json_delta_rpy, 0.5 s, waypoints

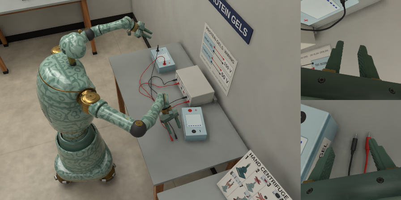R 507 -516 63, 4 -64 -77, -100 -5 0, 62. L 781 196 219, 73 -39 -57, 65 65 39, 27. Base. Camera -131 -1267 1495, 34 55 -76, 84 -54 -1

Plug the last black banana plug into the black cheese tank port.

{"right": {"position": {"x": 0.1, "y": -20.9, "z": -49.1}, "rotation": {"roll": 0.0, "pitch": 0.2, "yaw": -1.1}, "grip": 0.31}, "left": {"position": {"x": -0.1, "y": 0.0, "z": 0.1}, "rotation": {"roll": -0.1, "pitch": 0.0, "yaw": 0.0}}, "base": {"forward": 0.0, "left": -0.1, "turn_left": 0.0}}
